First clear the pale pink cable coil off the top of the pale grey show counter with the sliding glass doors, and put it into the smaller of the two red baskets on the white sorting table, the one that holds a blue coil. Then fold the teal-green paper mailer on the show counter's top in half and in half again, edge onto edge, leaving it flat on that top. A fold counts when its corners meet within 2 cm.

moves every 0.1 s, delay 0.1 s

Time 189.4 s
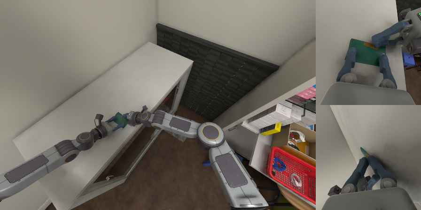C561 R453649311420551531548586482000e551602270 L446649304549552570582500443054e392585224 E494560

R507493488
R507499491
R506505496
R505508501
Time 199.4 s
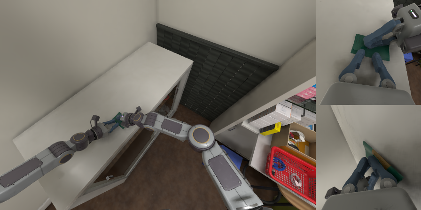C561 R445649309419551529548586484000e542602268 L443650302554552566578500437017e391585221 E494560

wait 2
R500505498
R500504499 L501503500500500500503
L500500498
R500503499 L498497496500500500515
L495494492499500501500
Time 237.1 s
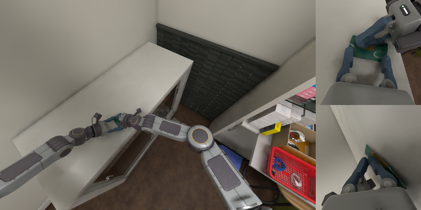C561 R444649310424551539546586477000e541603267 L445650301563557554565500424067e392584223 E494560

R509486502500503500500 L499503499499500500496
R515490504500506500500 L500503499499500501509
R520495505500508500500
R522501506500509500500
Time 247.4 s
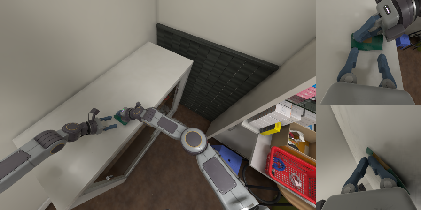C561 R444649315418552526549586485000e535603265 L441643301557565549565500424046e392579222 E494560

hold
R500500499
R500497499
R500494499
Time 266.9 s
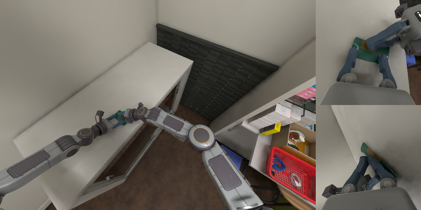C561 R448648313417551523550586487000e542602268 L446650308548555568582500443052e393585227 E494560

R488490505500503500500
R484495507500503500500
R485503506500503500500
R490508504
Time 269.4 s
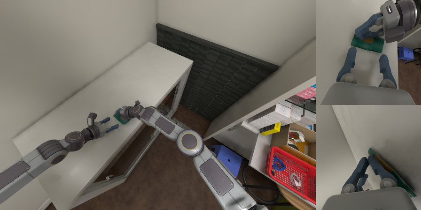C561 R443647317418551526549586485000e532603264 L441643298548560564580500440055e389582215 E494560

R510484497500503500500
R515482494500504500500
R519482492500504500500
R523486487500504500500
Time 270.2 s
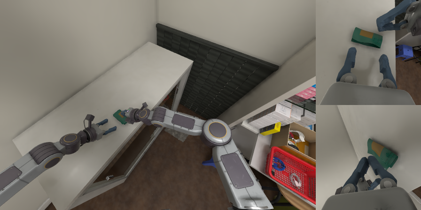C561 R455639310422551535548586480000e552596271 L440642296548561563580500440055e388583213 E494560

R526505479500505500500
R523508482500506500500
R519509484500506500500
R513507489
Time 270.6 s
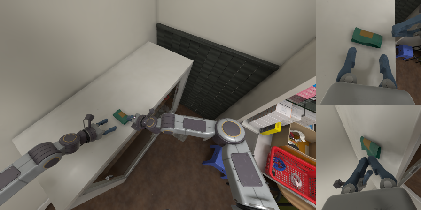C561 R464640303424551540546586477000e563597271 L440641296548561563580500440055e388582212 E494560

hold
hold
hold
hold
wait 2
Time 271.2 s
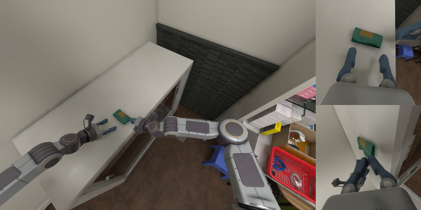C561 R467641301425551542545586476000e567597271 L440641296548561563580500440055e388582212 E494560

L499499501
hold
hold
L499500500
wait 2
R496500510500499500500 L504500508
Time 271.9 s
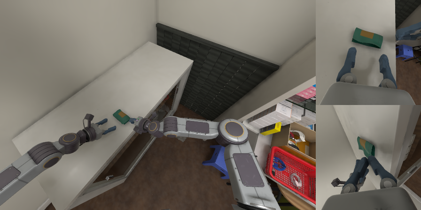C561 R467641301425551541545586476000e567597271 L440641296548561563580500440055e388582212 E494560

R493500520500497500500 L508500517501501499497
R490499528500496500500 L512499524501502499500
R489498530500496500500 L512500525502502499500
R487499529500496500500 L512502523502502499500
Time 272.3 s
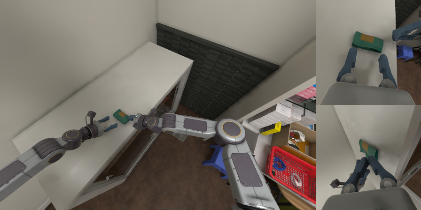C561 R465641306424552539546586477000e564597271 L442641301549560563579500439052e390580218 E494560

R484501528500496500500 L511505519502502499500
R480503526500497500500 L507508513
R477504523500497500500 L503511507501501499500
R475506520 L501513502501500499500
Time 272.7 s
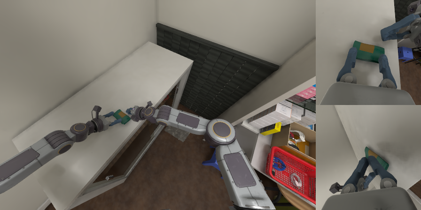C561 R459641316422552536547586479000e555597271 L446642308551559563578500437052e394580226 E494560

R476508517500498500500 L500514500
R482511512 L500513500501500499500
R488513506 L500512500
R494515502 L500511500
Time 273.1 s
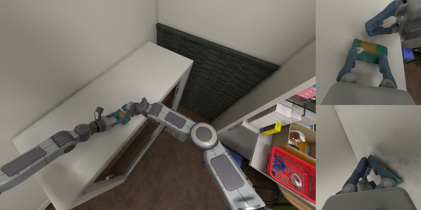C561 R451644323421552533548586480000e541600268 L446647309552558563578500437052e394582228 E494560

R497514500 L500508500
R498510500
hold
R500502499 L500504499
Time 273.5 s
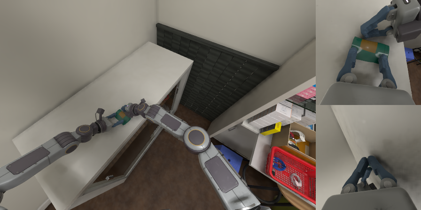C561 R450649323421552533548586480000e537603266 L446649309552557564577500437052e394583228 E494560

hold
hold
hold
R498501497
R496501495
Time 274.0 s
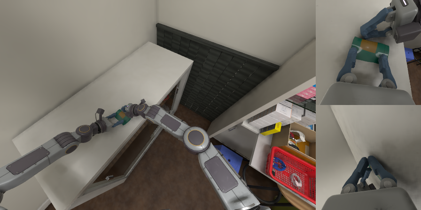C561 R450649323421552534548586480000e537603266 L446649309552556564577500437052e394584228 E494560

R494501493
R494501494
R495501494
R495501494
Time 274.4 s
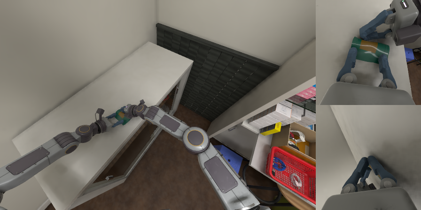C561 R448649322421552534548586480000e537603266 L446649309552557564577500437052e394584228 E494560

R495501494
R495501495
R496501496
hold
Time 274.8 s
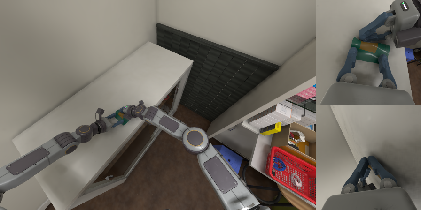C561 R447649321421552534548586480000e536603266 L446649309552557564578500437052e394584228 E494560

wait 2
R500498500
R503495503500499500500
R504487502500498500500
R504481499500497500500
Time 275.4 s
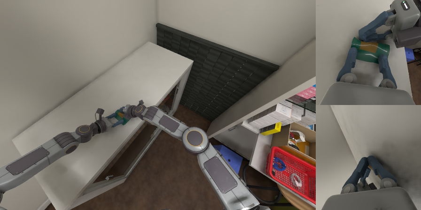C561 R447648321421552533548586480000e536603266 L446649309552557564578500437052e394584228 E494560

R500481491500494500500
R497485484500492500500
R493493478500490500500
R492498476500489500500
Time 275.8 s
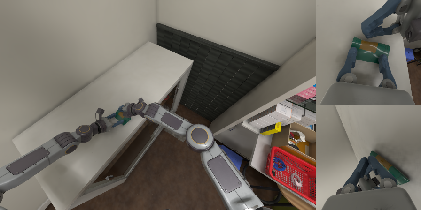C561 R447642318419552528549586484000e540598268 L446649309552557564577500437052e394584228 E494560

R493505479500491500500
R496510486500494500500
R498513492
R500513497
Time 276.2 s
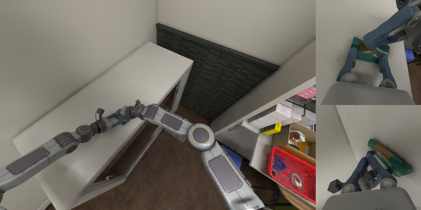C561 R445643312417552520550586489000e540598268 L446649309552557564577500437052e394584228 E494560

R500512499
R501512500
R502509502
R503505503
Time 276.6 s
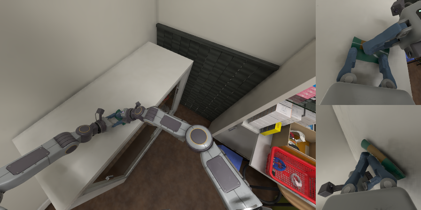C561 R445647312417552519551586489000e539601267 L446649309552557564577500437052e394584228 E494560

R504501504500502500500
R504499504
R505500504500503500500
R505502504
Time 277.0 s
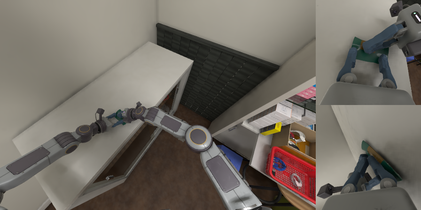C561 R446648313417551520550586489000e539602267 L446649309552556564577500437052e394584228 E494560

R504504503
R502504501
R500502501
R499499501
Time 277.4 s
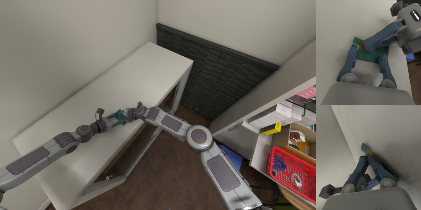C561 R447648314417551522550586488000e540602267 L446649309552557564577500437052e394584228 E494560

R497499503499502500500
R495499505
R493499506500503500500
R492500506500503500500
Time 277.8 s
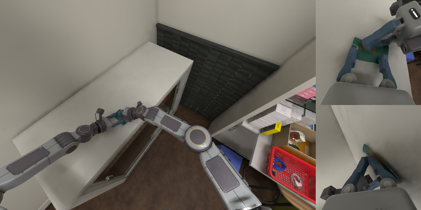C561 R446648315417551523549586486000e537602266 L446649309552557564578500437052e394584228 E494560

R492501506500503500500
R494502505500503500500
R496503503
R498504502
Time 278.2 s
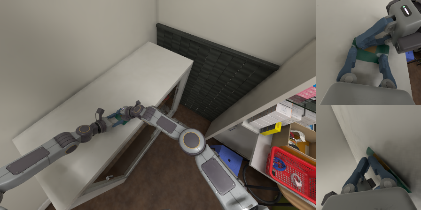C561 R443648317418551525549586485000e533603264 L446649309552557564578500437052e394584228 E494560

hold
hold
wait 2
L500501498
L500497498
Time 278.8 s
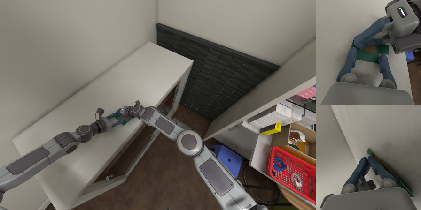C561 R443649318418551526549586485000e532603263 L446649309552557564578500437052e394584228 E494560

L500493497
L499489496
L496488490499499501500
L492489484498498501503
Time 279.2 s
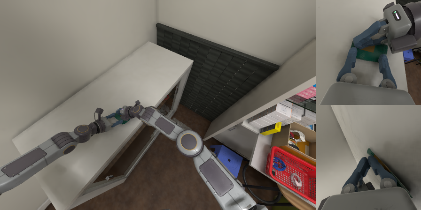C561 R443649318418551526549586485000e531603263 L446646308552557564577500437052e394582227 E494560

R501499499 L490490479498498502500
R501496499 L489491478498498502500
R501493500 L490491478498499502500
R501490500 L490491480497499501500
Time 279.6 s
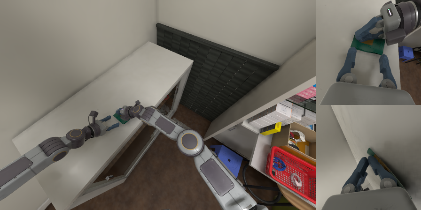C561 R443648318418551526549586484000e532603264 L442643301549560564579500439055e390581219 E494560

R505487499500501500500 L493494486498499501500
R510484497500503500500
R516482495500504500500e532490513
R519482492500504500500
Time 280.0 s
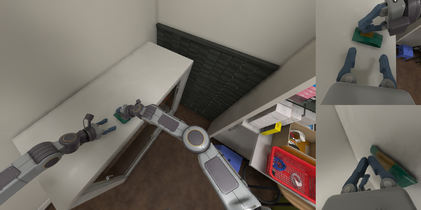C561 R445643317419551528549586483000e536600266 L440641296548561563580500440055e388582213 E494560

R523486487500504500500 L500500500
R526491482500505500500
R528495478500505500500
R529499476500505500500
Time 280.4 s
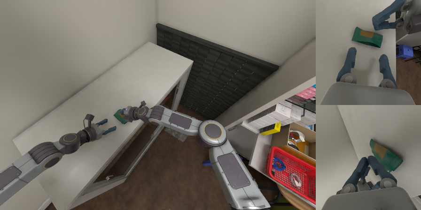C561 R453639312421551533548586481000e549598270 L440642296548561563580500440055e388582213 E494560

R528502477500505500500
R526505479500505500500
R523508481499506500500
R519509484499506500500
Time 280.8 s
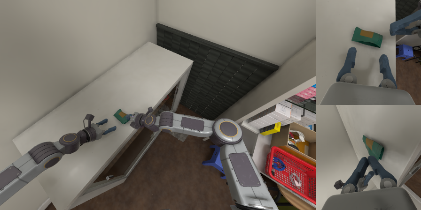C561 R463640304423551539546586478000e564597271 L440642296548561563580500440055e388582213 E494560

R512507489
hold
R502502498
R500501500
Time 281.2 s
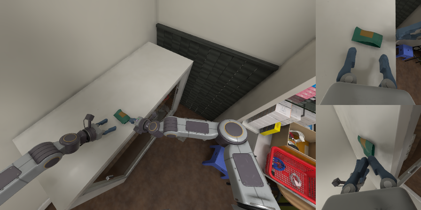C561 R467642301425551541545586475000e567598271 L440642296548561563580500440055e388582213 E494560

hold
hold
R501493503500500500511 L498491497500500500503
R502486505500500500522 L495482494500500500506
R503481507 L493473491
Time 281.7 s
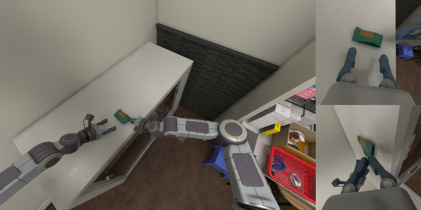C561 R467641301425551541545586475000e567598271 L440641296548562563580500440055e388582212 E494560

R503480508500500500533 L492470489500500500504
R503479509 L492468489
R503479509500500500531 L492469489
R503479508e502492501 L493471490
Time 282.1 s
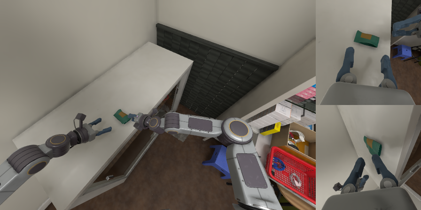C561 R468635304425551541545586475022e568594271 L437631293547561563580500440063e386584205 E494560

R503480508500500499525e501492500 L494475491
R503480508e500489500 L496483494
R503479509500500500517e502489499 L498491497500500500503
R503480508e502489499
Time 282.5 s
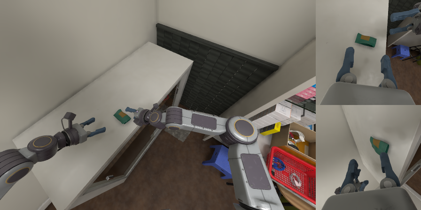C561 R469627307425552541545586475056e568590271 L435622290547561563580500440063e385586200 E494560

R503481508
R501487505
hold
hold
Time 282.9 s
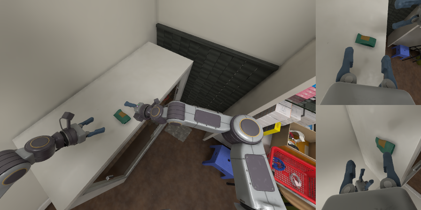C561 R470621309425551541545586475066e569587271 L434621289547561563580500440066e385586200 E494560

hold
hold
hold
hold
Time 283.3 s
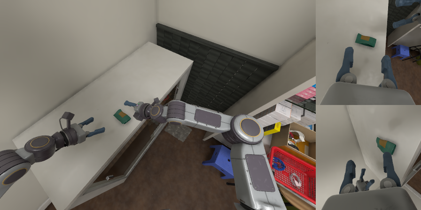C561 R470620310425551541545586475066e569586271 L434621289547561563580500440066e385586200 E494560

hold
hold
hold
hold
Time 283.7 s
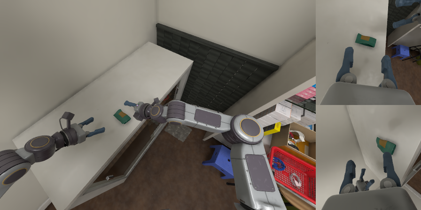C561 R470621310425551541545586475066e569586271 L434622289547561563580500440066e385586200 E494560

done
